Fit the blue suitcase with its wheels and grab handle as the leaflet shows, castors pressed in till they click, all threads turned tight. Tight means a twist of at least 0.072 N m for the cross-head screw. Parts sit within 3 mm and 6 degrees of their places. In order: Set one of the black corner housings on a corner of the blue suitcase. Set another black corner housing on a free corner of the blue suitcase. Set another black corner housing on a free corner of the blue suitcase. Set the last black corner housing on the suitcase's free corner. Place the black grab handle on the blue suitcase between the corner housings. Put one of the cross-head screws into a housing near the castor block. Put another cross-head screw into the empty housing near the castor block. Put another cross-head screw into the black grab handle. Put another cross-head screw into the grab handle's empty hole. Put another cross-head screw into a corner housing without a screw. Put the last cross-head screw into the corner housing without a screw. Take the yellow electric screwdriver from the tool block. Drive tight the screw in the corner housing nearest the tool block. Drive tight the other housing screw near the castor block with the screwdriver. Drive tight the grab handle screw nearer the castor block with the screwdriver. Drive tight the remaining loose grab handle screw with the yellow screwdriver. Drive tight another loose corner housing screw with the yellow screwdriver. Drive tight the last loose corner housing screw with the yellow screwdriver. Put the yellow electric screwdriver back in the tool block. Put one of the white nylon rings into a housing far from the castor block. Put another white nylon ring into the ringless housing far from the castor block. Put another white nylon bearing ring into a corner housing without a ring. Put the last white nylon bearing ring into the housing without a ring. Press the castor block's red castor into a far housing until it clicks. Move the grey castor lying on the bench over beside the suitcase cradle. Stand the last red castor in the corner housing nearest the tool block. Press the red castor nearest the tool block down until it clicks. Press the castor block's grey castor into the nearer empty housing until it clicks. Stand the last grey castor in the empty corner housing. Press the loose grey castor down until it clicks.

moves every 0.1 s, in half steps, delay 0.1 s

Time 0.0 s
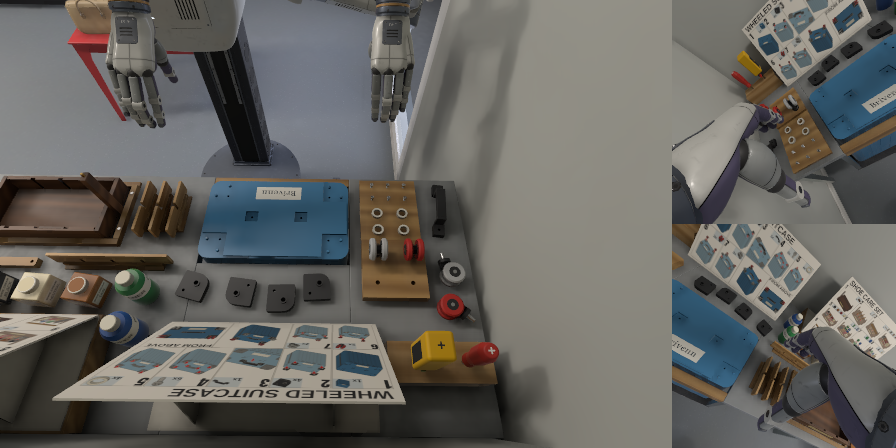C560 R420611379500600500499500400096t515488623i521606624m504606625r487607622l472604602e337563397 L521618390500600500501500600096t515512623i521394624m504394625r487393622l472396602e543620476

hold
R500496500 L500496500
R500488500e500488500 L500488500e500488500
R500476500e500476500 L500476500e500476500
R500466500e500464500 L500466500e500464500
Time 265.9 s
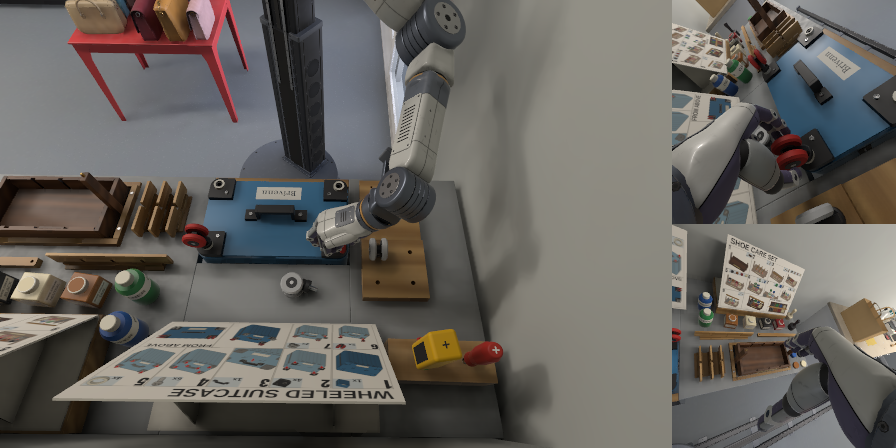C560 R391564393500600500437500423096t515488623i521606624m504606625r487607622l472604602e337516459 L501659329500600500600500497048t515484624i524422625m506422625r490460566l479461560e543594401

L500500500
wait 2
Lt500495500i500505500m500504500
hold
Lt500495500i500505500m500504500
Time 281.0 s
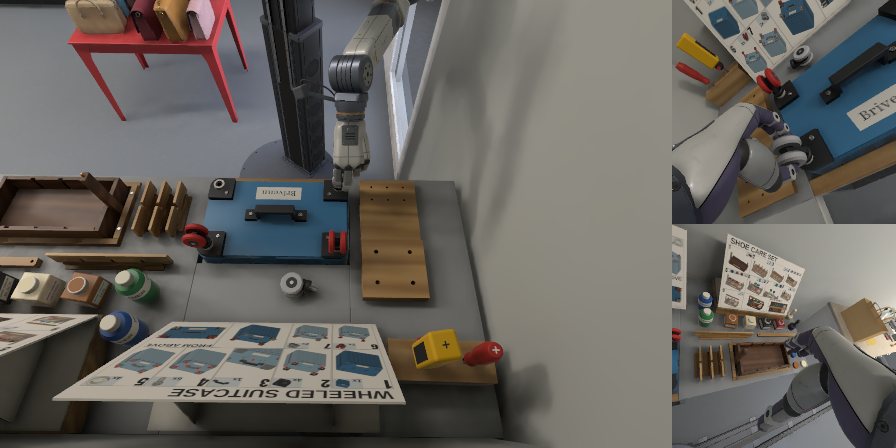C560 R391564393500600500437500423096t515488623i521606624m504606625r487607622l472604602e337516459 L504659371501600501499499600030t514477624i525433625m508432625r490457556l478458551e536608471

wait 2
Lt502480495i498509498m499510497
Lt500501500i500501500m500501500
Lt500502500i500498500m500498500
Lt500504500i500496500m500496500
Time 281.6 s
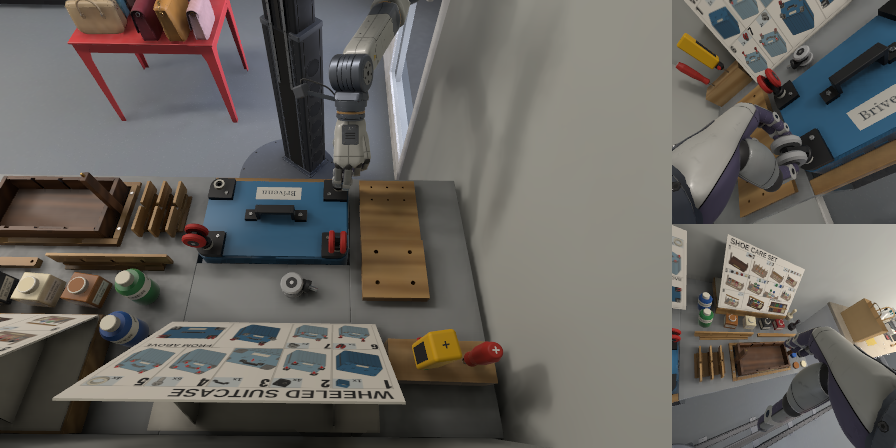C560 R391564393500600500437500423096t515488623i521606624m504606625r487607622l472604602e337516459 L504659371501600501499499600031t514477624i525432625m508431626r490457556l478458551e537607472

L499496502t500508500i500491500m500492499r500501502l500501501
Lt501507500i499491500m499493499r500500504l500500503
Lt501503500i499495500m499496499r500501504l500501503
Lr500503504l501502506
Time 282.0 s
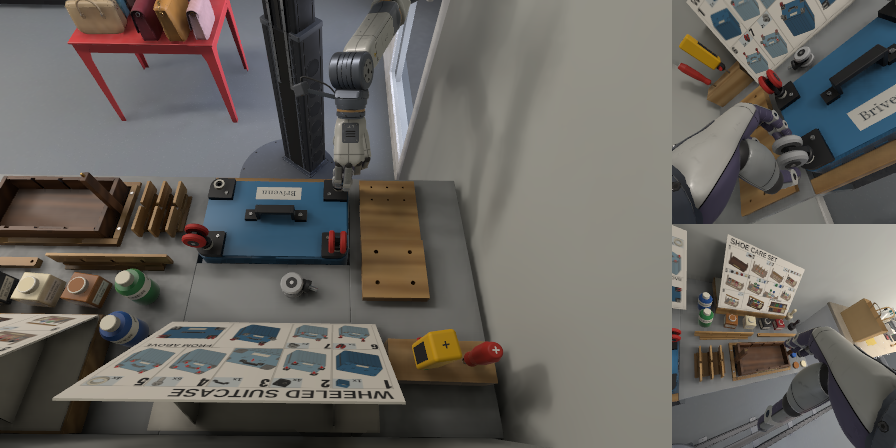C560 R391564393500600500437500423096t515488623i521606624m504606625r487607622l472604602e337516459 L504658371501600501499499600046t514484624i525424625m508423625r490458558l478459552e537607472

Lm499501500r500503504
Li500501500r500502504l500500503
Lr500500502l500500502
Lr500500502
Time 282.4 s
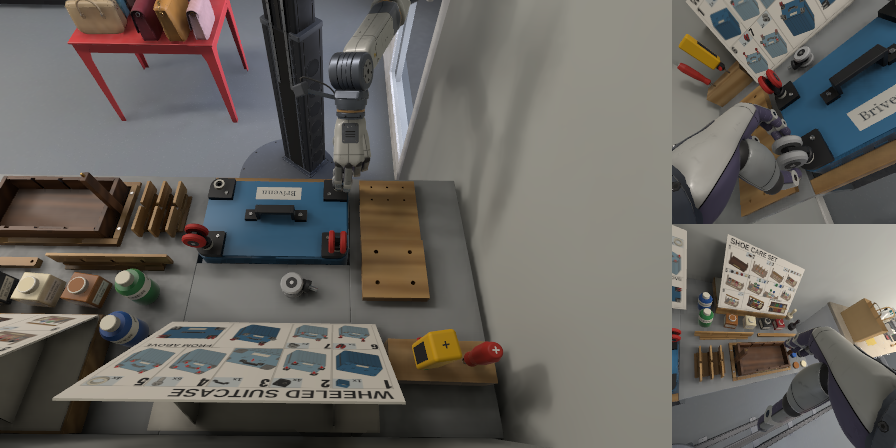C560 R391564393500600500437500423096t515488623i521606624m504606625r487607622l472604602e337516459 L504658371501600501499499600047t515484624i524422625m506423625r490461563l478460558e537607472

hold
L500498500t500506500i500494500m500493500r500500502
L500484500t500510500i500489500m500489500r500499501l501500501
L500468500r500499501
L501460498
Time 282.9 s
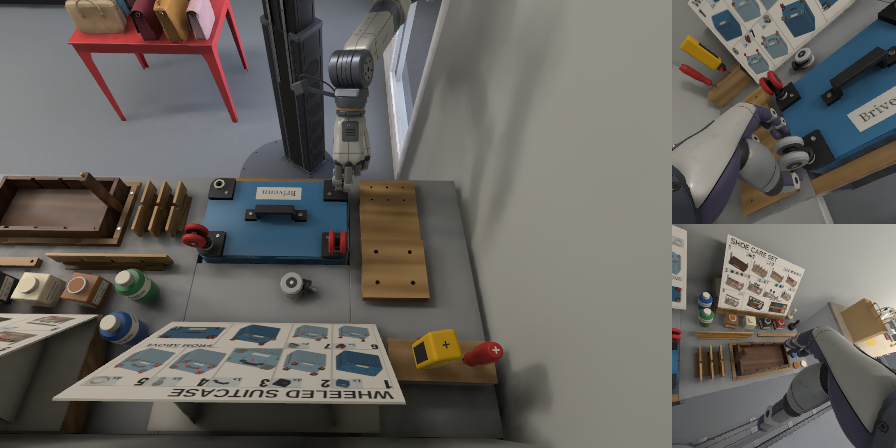C560 R391564393500600500437500423096t515488623i521606624m504606625r487607622l472604602e337516459 L504657371500600501499499600056t515489624i524418625m506417625r490460566l478461559e537607472

L498458495
L486460469501506489500
L470464440499512478500
L456476414498516471500
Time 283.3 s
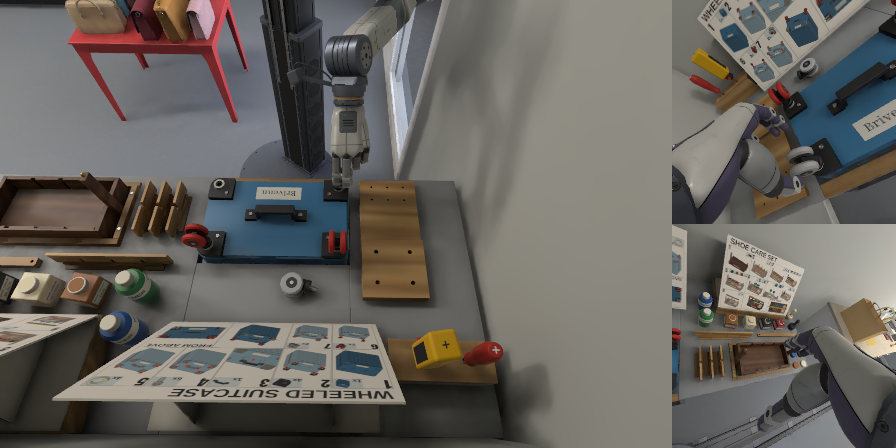C560 R391564393500600500437500423096t515488623i521606624m504606625r487607622l472604602e337516459 L503649369503600501500499600067t515494624i524412625m506412625r490460566l479460560e540606467

L449488400499516469500e499528345
L447496394497516468500e489518343
L448498397495516467500e478510351
L449504400495516469500
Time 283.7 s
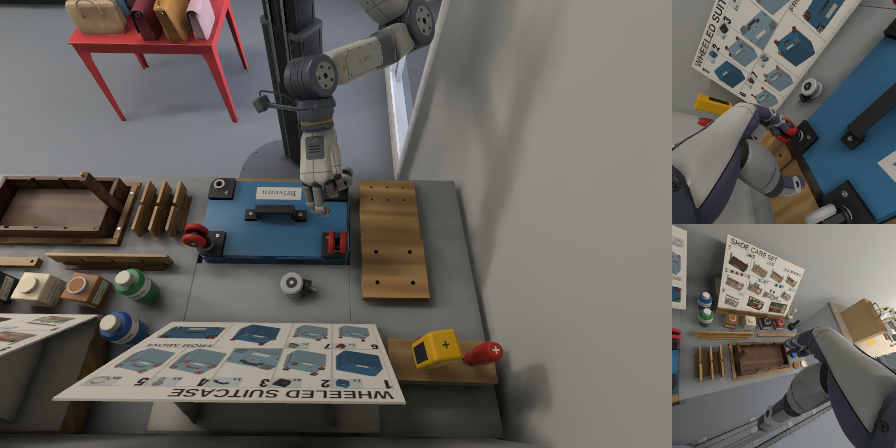C560 R391564393500600500437500423096t515488623i521606624m504606625r487607622l472604602e337516459 L493645347527596497513499599067t515494624i524412625m506412625r490460566l479460560e539612437

L449512400493518468500
L450530402491518467500
L452548409492518465500
L457568421491518467500
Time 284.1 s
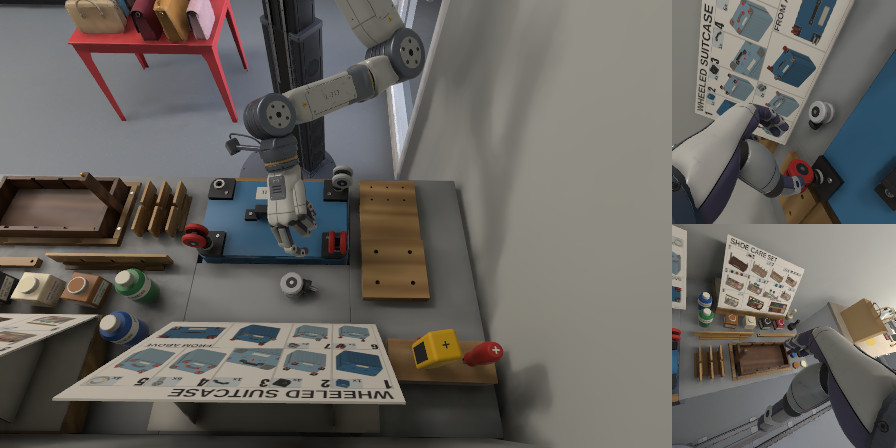C560 R391564393500600500437500423096t515488623i521606624m504606625r487607622l472604602e337516459 L484649326549587488524500597067t515494624i524412625m506412625r490460566l479460560e531613412

L463580432489518471500
L469578448491516476500
L477560465492512483500
L486536483495508491500
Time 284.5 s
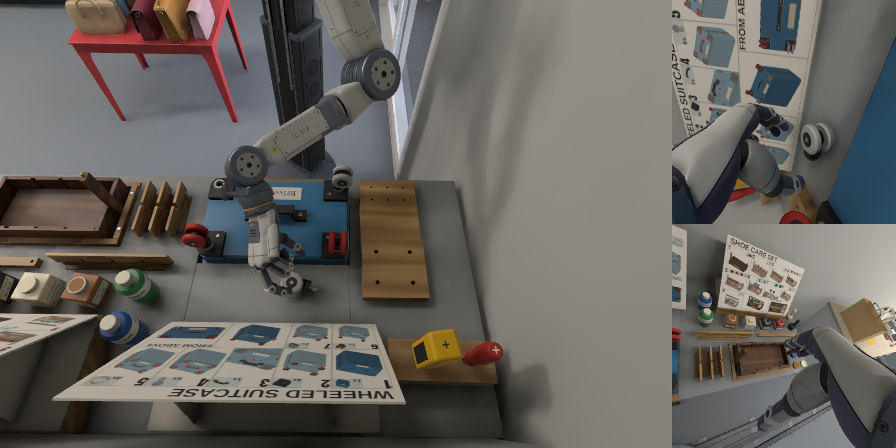C560 R391564393500600500437500423096t515488623i521606624m504606625r487607622l472604602e337516459 L478663312564574477535499594067t515494624i524412625m506412625r490460566l479460560e518617402

hold
hold
hold
hold
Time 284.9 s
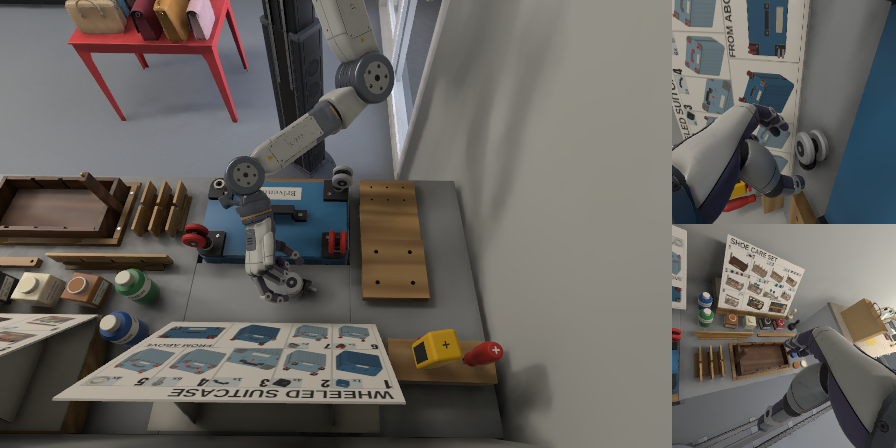C560 R391564393500600500437500423096t515488623i521606624m504606625r487607622l472604602e337516459 L477666311565572475537500593067t515494624i524412625m506412625r490460566l479460560e515618401

hold
hold
L500502500
hold
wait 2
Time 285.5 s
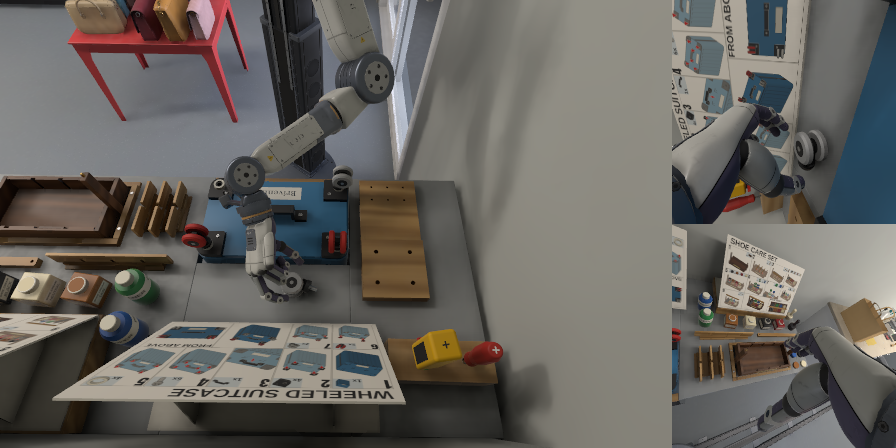C560 R391564393500600500437500423096t515488623i521606624m504606625r487607622l472604602e337516459 L477666311565572475537500593067t515494624i524412625m506412625r490460566l479460560e515618402

L496512498t500494500i500502500m500502500
L495524497498500499500t501485500i499506500m500506500r500500498l500500498
L496534498t500493500i500503500m500503500r500500499l500501500
L500534500t500502500r500500501
L500530500r500500501
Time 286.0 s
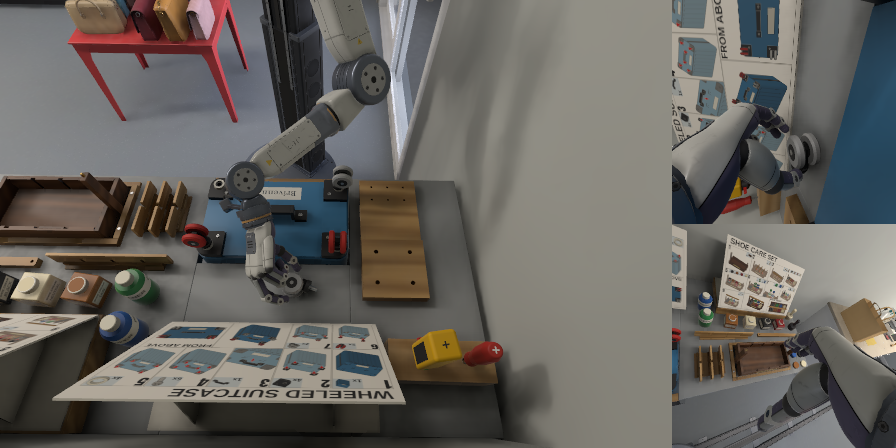C560 R391564393500600500437500423096t515488623i521606624m504606625r487607622l472604602e337516459 L476670311565572474537500593053t516484624i523416625m506416625r490460565l479461559e513619402

L500522500
L500514500
hold
hold
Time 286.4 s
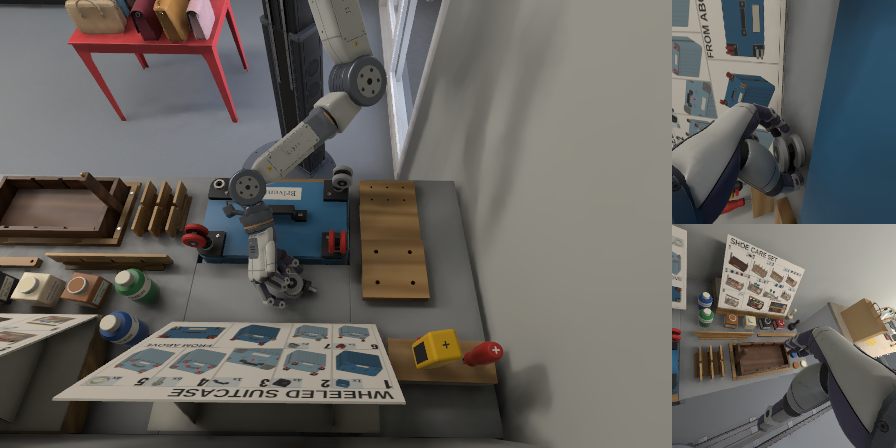C560 R391564393500600500437500423096t515488623i521606624m504606625r487607622l472604602e337516459 L476675311565572474537500593060t515490624i524415625m506415625r490460566l479461560e511620403

hold
hold
hold
L501498498
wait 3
Lt500494500i500505500m500505500
hold
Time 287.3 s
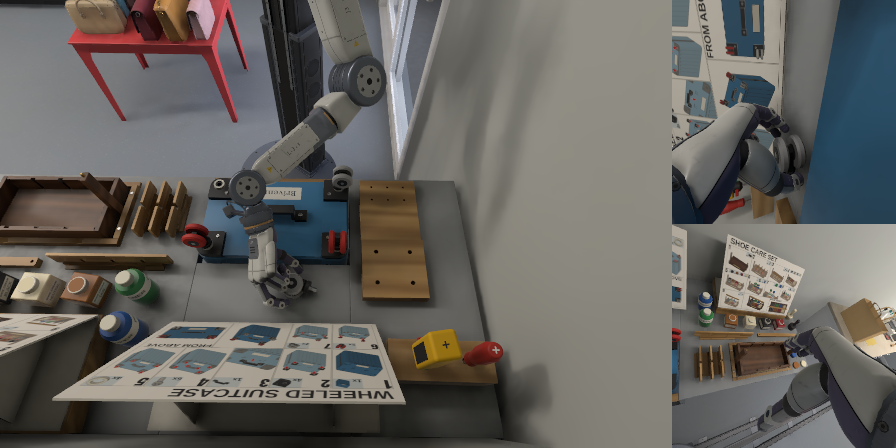C560 R391564393500600500437500423096t515488623i521606624m504606625r487607622l472604602e337516459 L476675310565572474537500593060t515491624i524415625m506415625r490460566l479461560e511620402

Lt500494500i500505500
Lt500496500i500505500m500505500
Lt500496500i500505500m500505500
Li500505500
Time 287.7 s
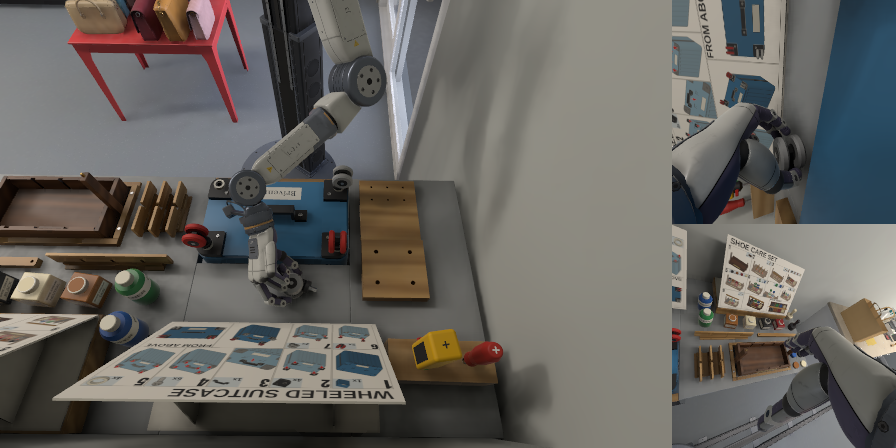C560 R391564393500600500437500423096t515488623i521606624m504606625r487607622l472604602e337516459 L476675310565572474537500593049t515485624i524421625m506421625r490460566l479461560e511620402

Lt500496500i500505500m500505500
Li500505500m500504500
Lt500496500i500505500m500505500
Lt500501500i500501500m500505500
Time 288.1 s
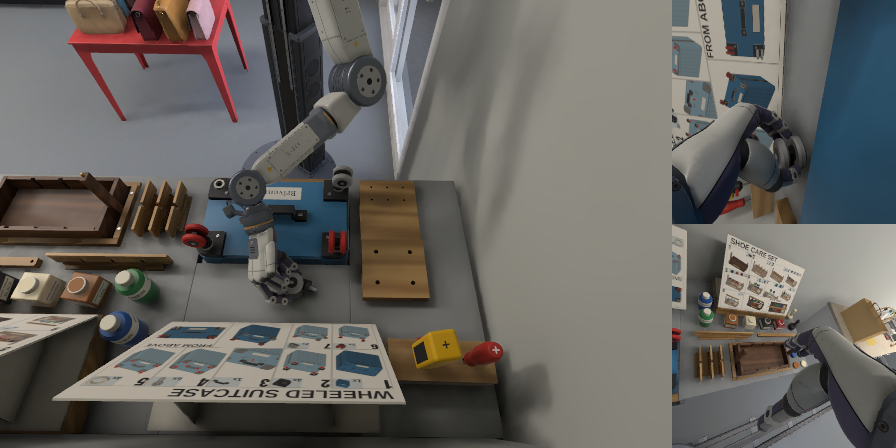C560 R391564393500600500437500423096t515488623i521606624m504606625r487607622l472604602e337516459 L476675310565572474537500593039t515481624i524427626m506427625r490460566l479461560e511620402

Lt500496499i500502499m500501499
Lt501487498i499505499m500504499r500500498l500499498
Lt501479496i499509498m500506498r500500497l501500497
Lt501480496i499509498m500508498
Lt501484497i499510498m500509497r500500497l501499497
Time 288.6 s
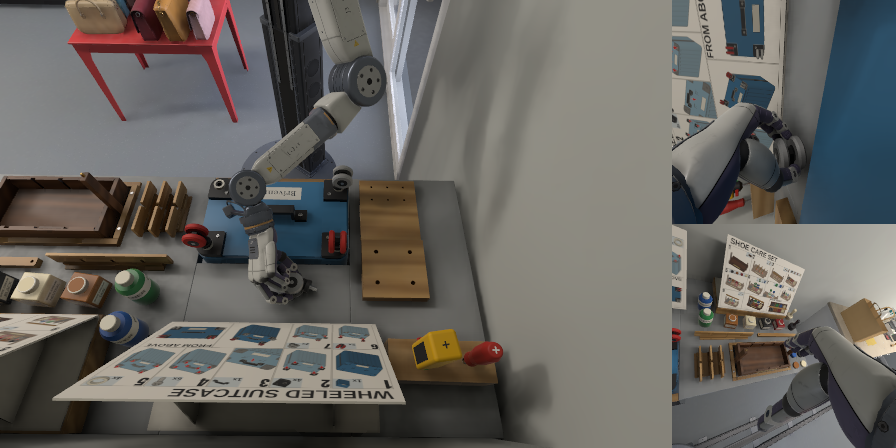C560 R391564393500600500437500423096t515488623i521606624m504606625r487607622l472604602e337516459 L476675310565572474537500593035t515479624i524429625m506428625r490460564l479461558e511620402

Lt501489498i499508499m500508498r500500497l501500497
hold
Lt501488498r500500497l500500498
Ll500500498
L502498501
L502486501r500499498l500499498
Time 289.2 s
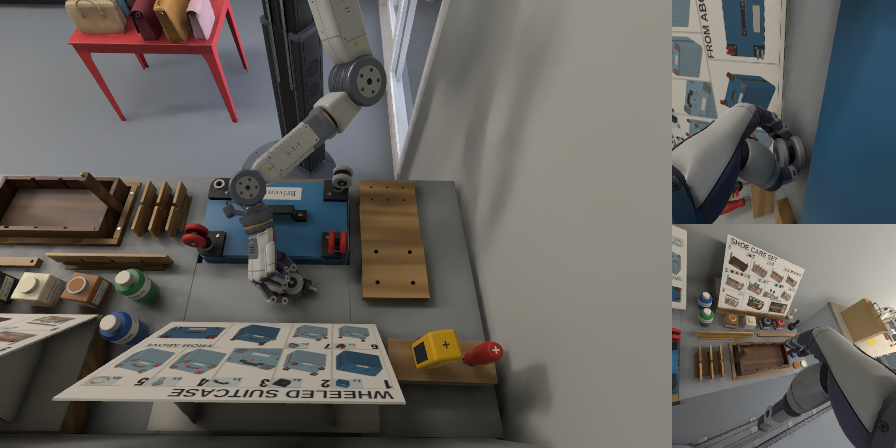C560 R391564393500600500437500423096t515488623i521606624m504606625r487607622l472604602e337516459 L476675310565572474537500593034t515478624i523429626m507428626r490460559l479461554e511620402

L498474504501502503500
L486460520508518517500
L474454541515536529500m499508497r500499499l500499499e585458511
L467448553521546536500t502485497i500508498m499509497e601436505
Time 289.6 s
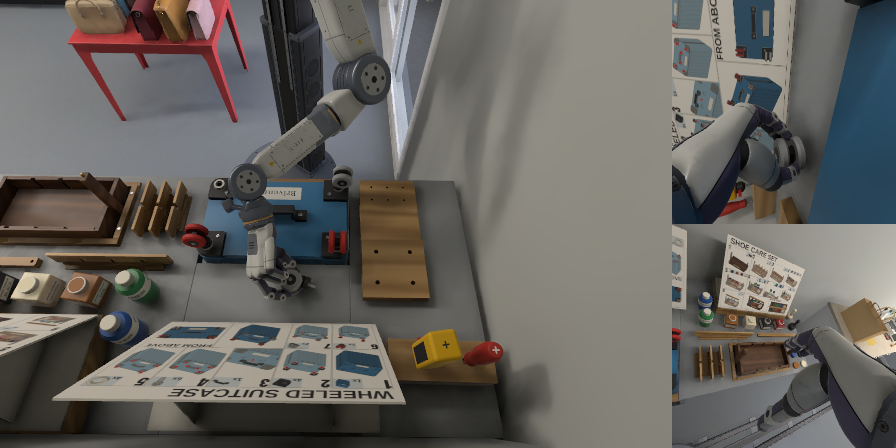C560 R391564393500600500437500423096t515488623i521606624m504606625r487607622l472604602e337516459 L475671312560575473541500591034t515478624i523430626m507428626r490459558l479460552e516619403

L463448556526550539500t502483496i500509498m499510497l500499499
L461452555530550536500t502481495m499511496r499499499
L459456556533550533500
L456462557537550530500i499509498r499499499
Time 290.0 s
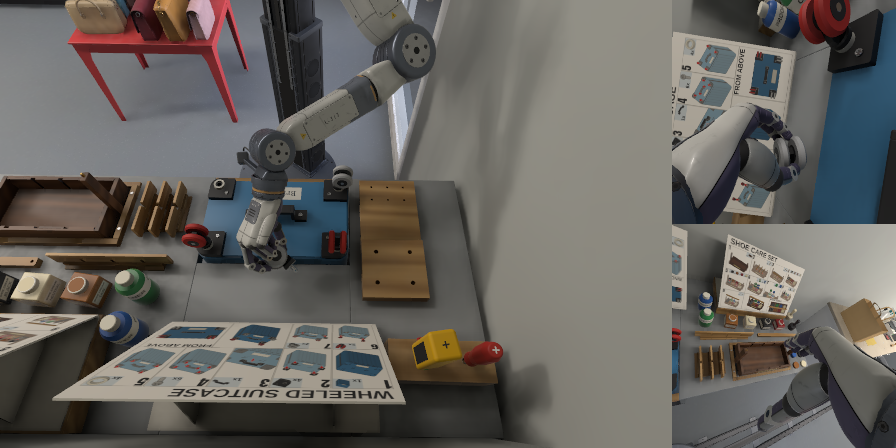C560 R391564393500600500437500423096t515488623i521606624m504606625r487607622l472604602e337516459 L467661323530591472569500572034t515478624i524430625m506428625r490458557l478459551e535604402

L457466555538550527500r500499499
L456474557542550524500
L455482554543548522500e491466463
L453488555544548518500e471518478
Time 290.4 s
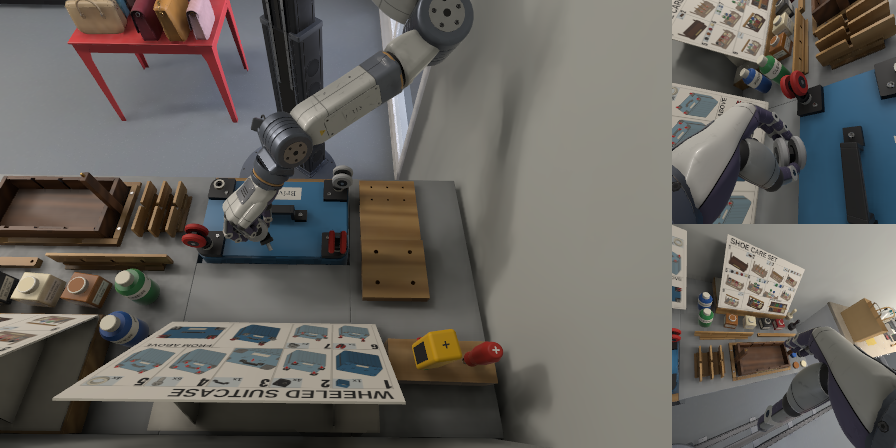C560 R391564393500600500437500423096t515488623i521606624m504606625r487607622l472604602e337516459 L457655336505599492590499543033t515478624i524430625m506428625r490457556l478458551e542584393

L447492557546550515500
L444494560546550510500
L441496561546550506500
L441498561547550499500
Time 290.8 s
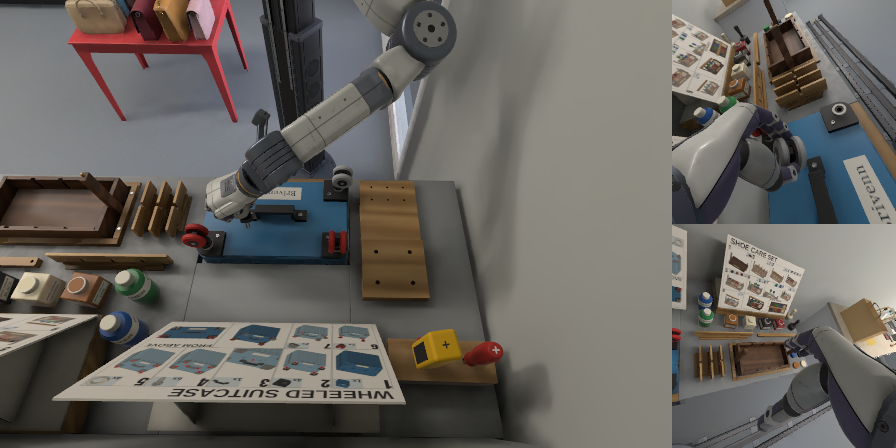C560 R391564393500600500437500423096t515488623i521606624m504606625r487607622l472604602e337516459 L447653348498597522599500510033t515478624i524430625m506428625r490457556l478458551e534591388

L442498559546550495500
L441498561545550492500
L441498561544550490500
L445500556540546485500
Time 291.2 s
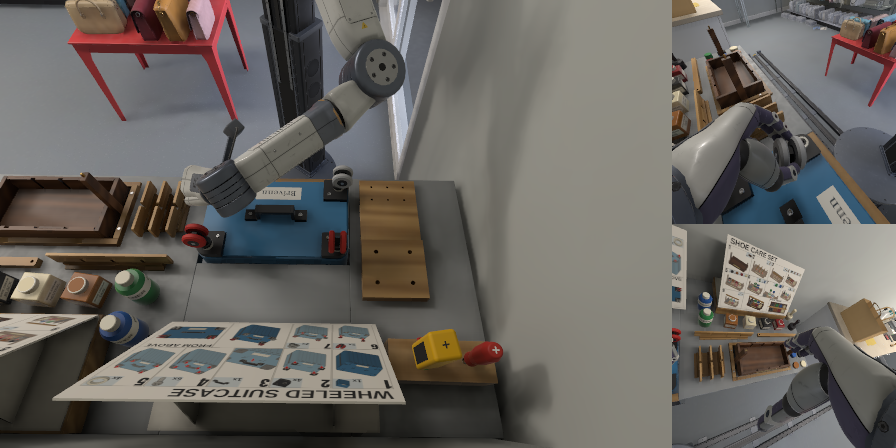C560 R391564393500600500437500423096t515488623i521606624m504606625r487607622l472604602e337516459 L435652362513585551597500475033t515478624i524430625m506428625r490457556l478458551e512602381

L454500547532538484500
L473506529518524489500t501485497i499508498m500510496
L491512511t501487498i499507498m500509497
L502510501t501488498m500508497
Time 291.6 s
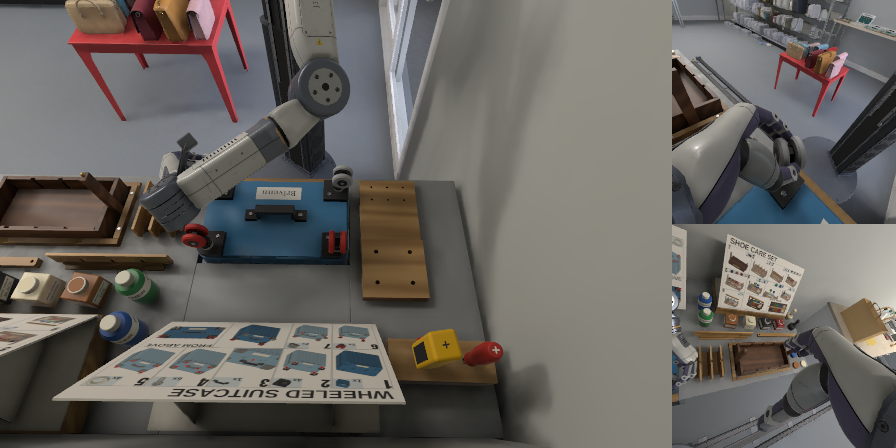C560 R391564393500600500437500423096t515488623i521606624m504606625r487607622l472604602e337516459 L427652372536570562586500449033t515478624i524430625m506428625r490457556l478458551e491606377

L502506501t502487497
Lt502484497m499509497
Lt502482496i500508498m499510496
Lt502481496i500509498
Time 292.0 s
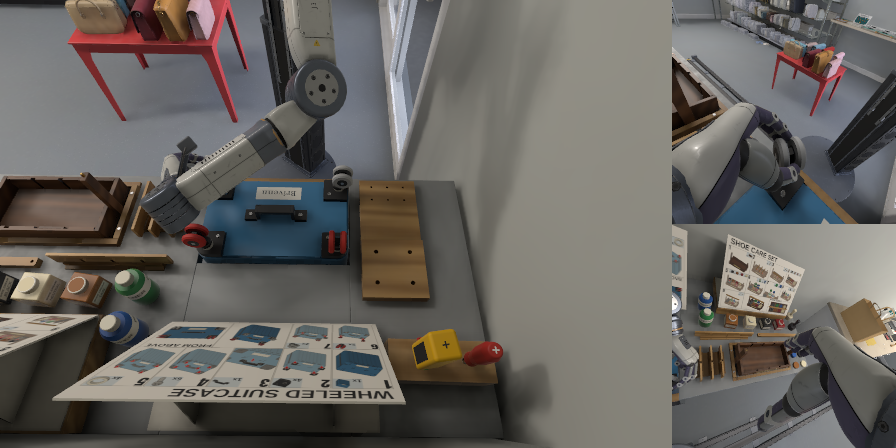C560 R391564393500600500437500423096t515488623i521606624m504606625r487607622l472604602e337516459 L427653372536569562586500449034t515478624i523430625m506429625r490457556l478458551e490606378

hold
hold
L499506502503496499500
L497512505506492496500
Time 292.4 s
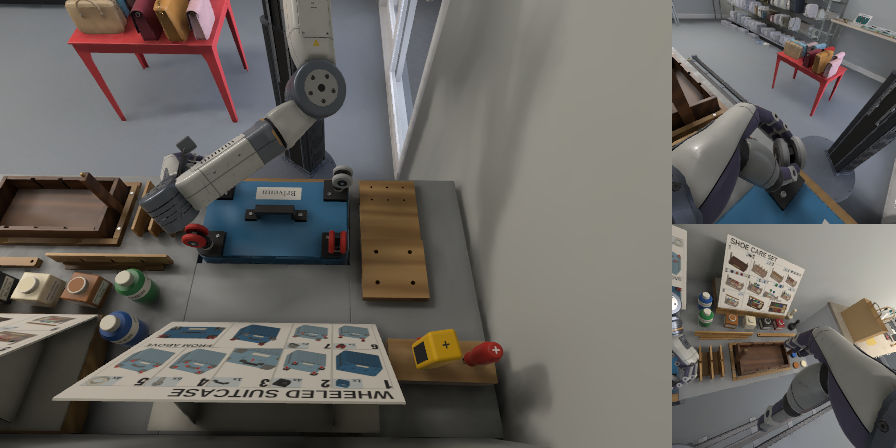C560 R391564393500600500437500423096t515488623i521606624m504606625r487607622l472604602e337516459 L427653372536570562586500449033t515478624i524430625m506429625r490457556l478458551e490606378

L496514505
L497514501
L500512500
L500510500
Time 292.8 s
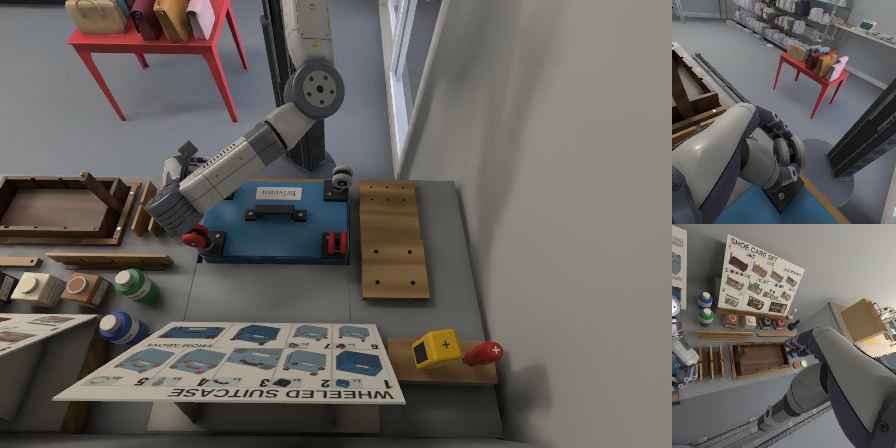C560 R391564393500600500437500423096t515488623i521606624m504606625r487607622l472604602e337516459 L426656373535567565588500452033t515478624i524430625m506429625r490457556l478458551e489607379

hold
hold
hold
L500506500
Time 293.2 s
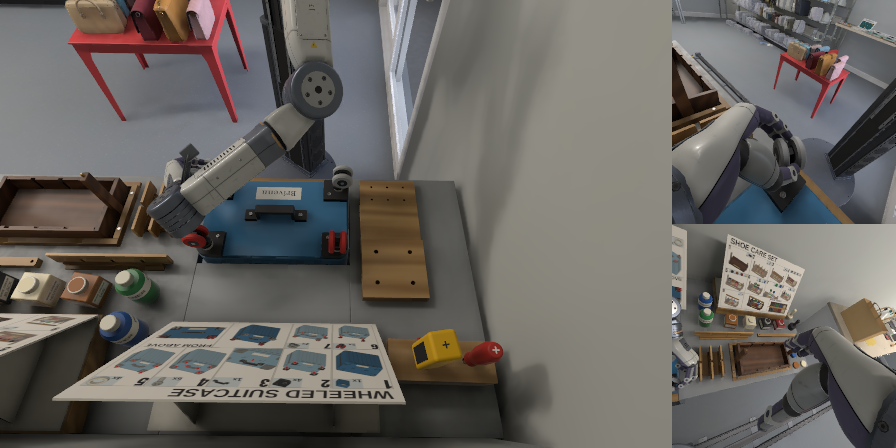C560 R391564393500600500437500423096t515488623i521606624m504606625r487607622l472604602e337516459 L426657373535567565588500452033t515478624i524431625m506429625r490457556l478458551e489608379

L500514500
hold
L500504500
hold
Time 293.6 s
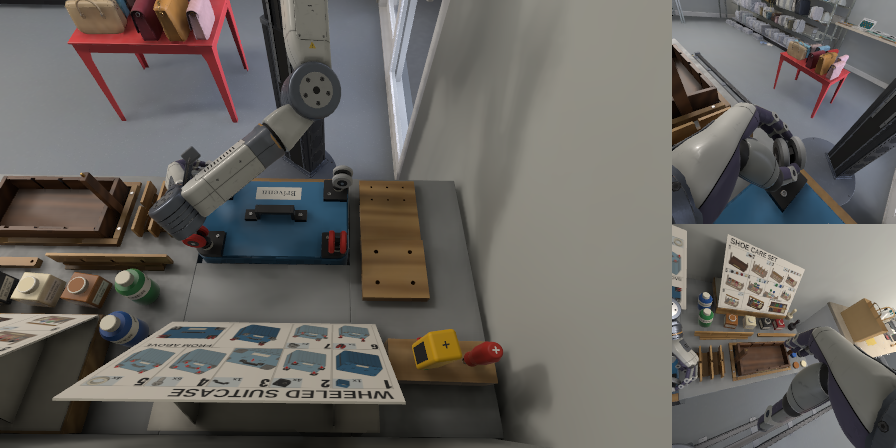C560 R391564393500600500437500423096t515488623i521606624m504606625r487607622l472604602e337516459 L426659373535567565588500452033t515478624i524430625m506429625r490457556l478458551e488608379

hold
Lt502491498i499504499m500505498
Lt501500500i500501500m500501500
Lt500502500i500498500m500498500
Lt500504500i500496500m500496500
Lt500510500i500488500m500489500r500501502l500501501
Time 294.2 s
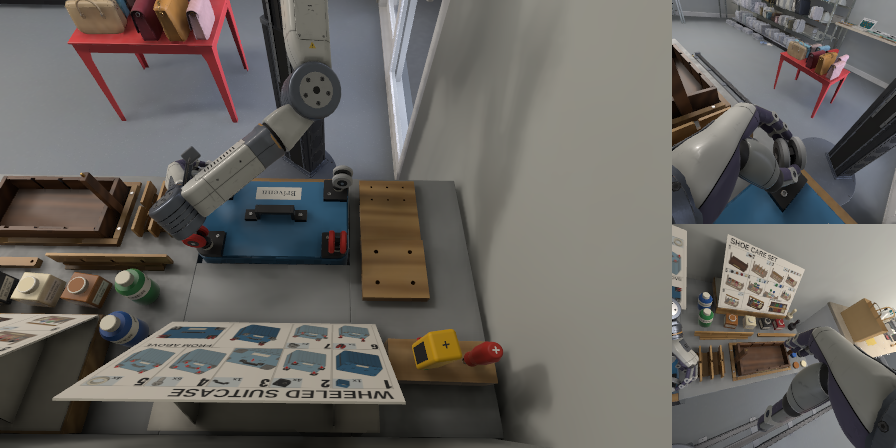C560 R391564393500600500437500423096t515488623i521606624m504606625r487607622l472604602e337516459 L426659373535567565588500452037t515480624i524429625m506427625r490457556l478458551e488608379

Lt500514500i500485500m500487500r500503503l501502505
Lt500511500i500489500m500491500r500502506l500501504
Lt500504500r500501504l501502504
Lr500500503l500501505
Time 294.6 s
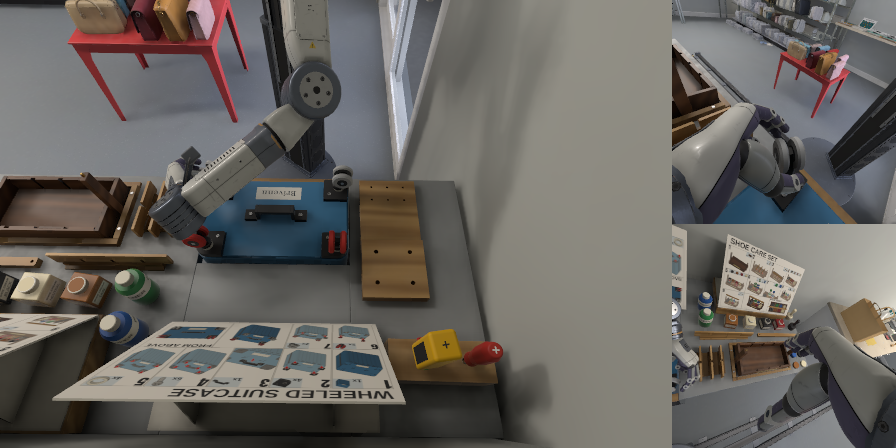C560 R391564393500600500437500423096t515488623i521606624m504606625r487607622l472604602e337516459 L426659373535567565588500452063t515493624i524415625m506415625r490460560l478460555e488608379

Lr500500502
Lr500500502
Lr500500502
Lr500500502
Lr500500502
Lr500500502
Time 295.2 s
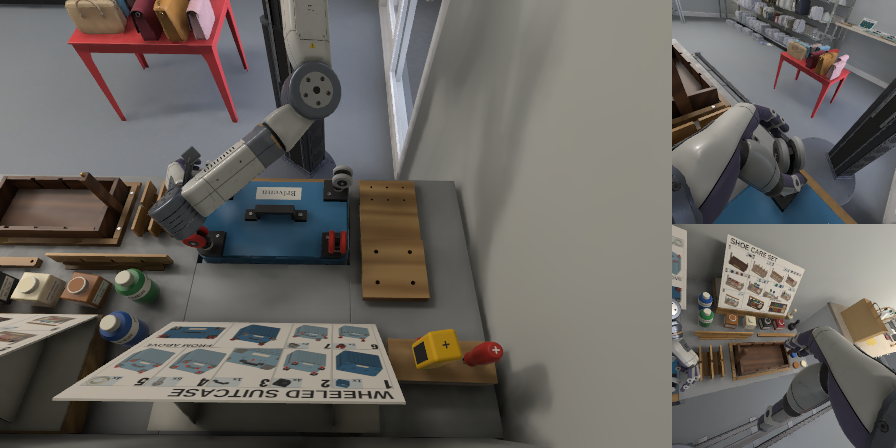C560 R391564393500600500437500423096t515488623i521606624m504606625r487607622l472604602e337516459 L426659373535567565588500452062t515492624i524415625m506415625r490460565l478461559e488608379

L500498500t500499500i500501500
L500480500t501489500i500505500m500505499r500499500
L502460501499498502500t500497500i500503500m500503500r500500501
L504446502492484503500t501486499i499507500m500507499r500500499l501500499
L506446501484470506500t500503500i500500501m500500501r500500501l501500501
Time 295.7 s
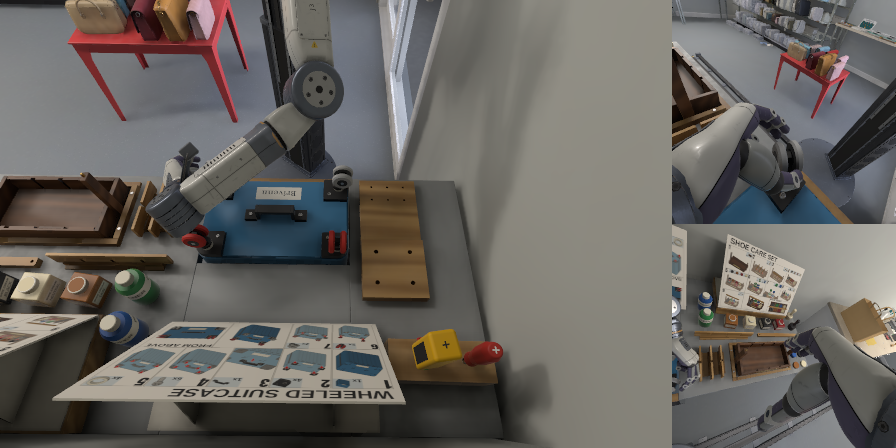C560 R391564393500600500437500423096t515488623i521606624m504606625r487607622l472604602e337516459 L426655373535568565588500453053t515486624i524418625m506418625r490459565l478461559e490607379

L508462502479456508500i500499500
L510482502474446508500l500500501e616482529
L510494502471442506500m500499500
L507498503468442503500
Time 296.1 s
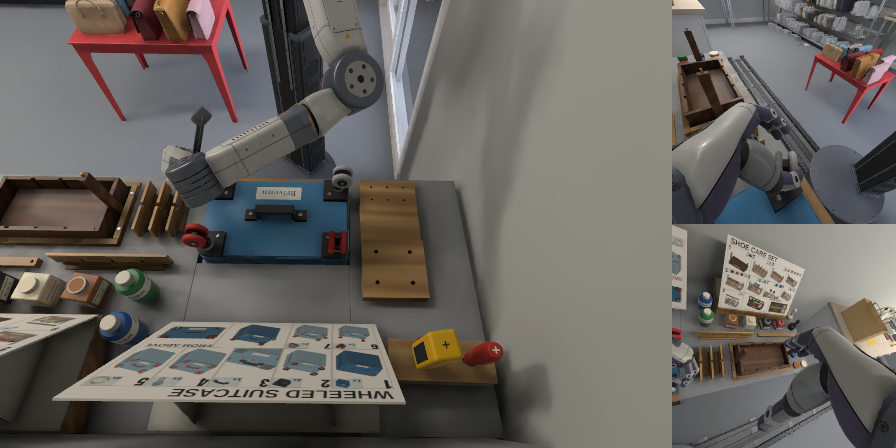C560 R391564393500600500437500423096t515488623i521606624m504606625r487607622l472604602e337516459 L427648373513578561598499480054t515487624i524418625m506418626r490460566l479461560e510605382

L506498505468442498500
L506498505469442497500
L505498504469442495500
L501500507471444491500e542484528
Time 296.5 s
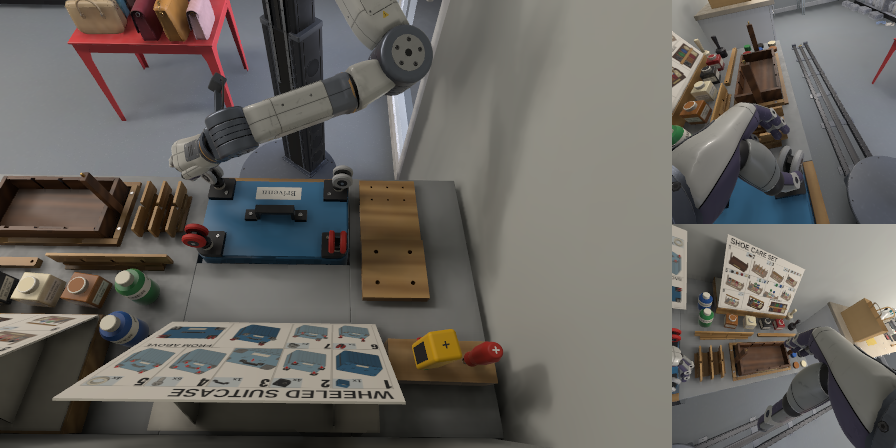C560 R391564393500600500437500423096t515488623i521606624m504606625r487607622l472604602e337516459 L428648373492590542598499521056t515488624i524418625m506418626r490459566l479461560e530597389

L498500508473444487500
L497500505474442486500
L499500502473442481500
L500500500475440478500
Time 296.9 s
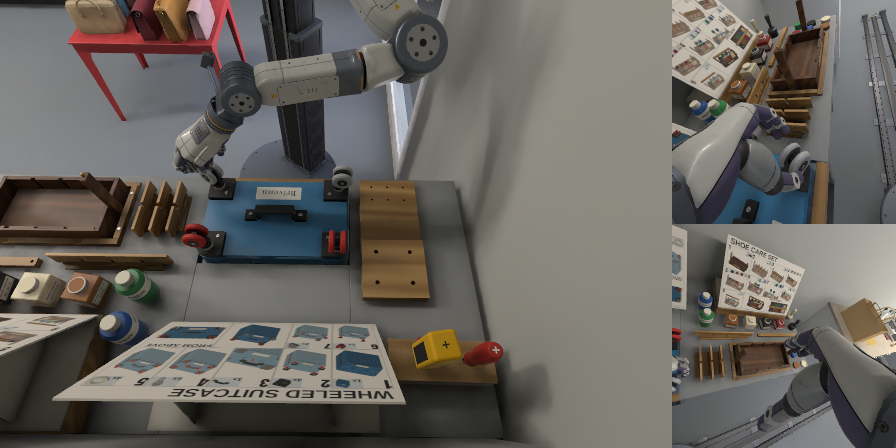C560 R391564393500600500437500423096t515488623i521606624m504606625r487607622l472604602e337516459 L428648374487597519582499557056t515488624i524418625m506418626r490459566l479461560e535598396

L498502499480446477500
L498502499485454480500
L498502499491472487500
hold
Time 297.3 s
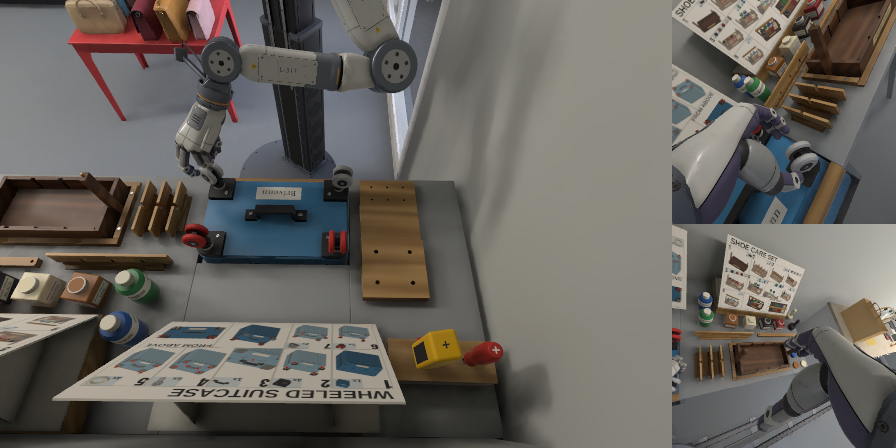C560 R391564393500600500437500423096t515488623i521606624m504606625r487607622l472604602e337516459 L428648374497600502555500583056t515488624i524418625m506418626r490459566l479461560e525614405

hold
L502502501501500498500
hold
hold
